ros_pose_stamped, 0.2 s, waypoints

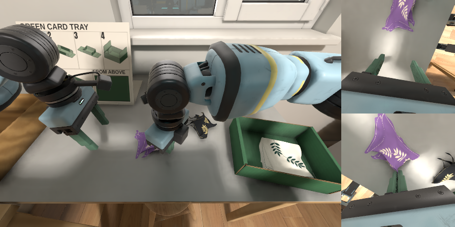R 433 4 812, 1 0 -100, 82 -57 1, 2. L 448 194 864, 0 -14 -99, -100 0 0, 72. Base. Head 0 46. Camera 242 0 1149, 70 0 -72, 0 -100 0
right_pose: {position: {x: 0.4325, y: 0.0038, z: 0.8122}, orientation: {x: 0.885, y: 0.465, z: 0.002, w: 0.003}}
right_gripper: {position: 0.0025}
left_pose: {position: {x: 0.4482, y: 0.1943, z: 0.8638}, orientation: {x: 0.707, y: -0.704, z: 0.049, w: 0.052}}
left_gripper: {position: 0.0716}
base: {forward: 0.0000, left: 0.0000, turn_left: 0.000}
head: {pan: -0.001, tilt: 0.799}

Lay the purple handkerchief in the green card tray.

right_pose: {position: {x: 0.4353, y: 0.0062, z: 0.8272}, orientation: {x: 0.885, y: 0.466, z: 0.003, w: 0.003}}
right_gripper: {position: 0.0051}
left_pose: {position: {x: 0.4481, y: 0.1944, z: 0.8627}, orientation: {x: 0.707, y: -0.704, z: 0.049, w: 0.052}}
base: {forward: 0.0000, left: -0.0004, turn_left: 0.000}
head: {pan: -0.001, tilt: 0.789}
